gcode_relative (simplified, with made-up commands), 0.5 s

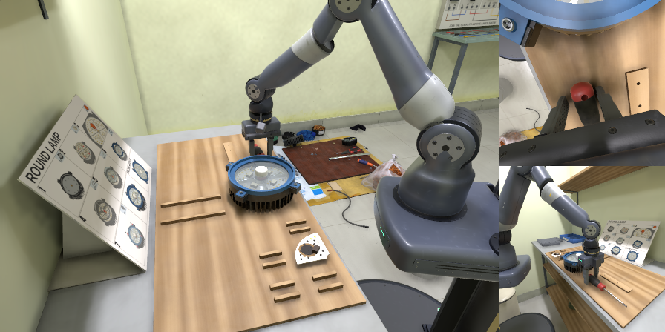R 502 -201 25, 0 0 -100, 91 41 0, 46. Camera 384 696 545, 15 -84 -52, -99 -16 -2

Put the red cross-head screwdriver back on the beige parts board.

G91 G1 X-11.4 Y5.7 Z65.6
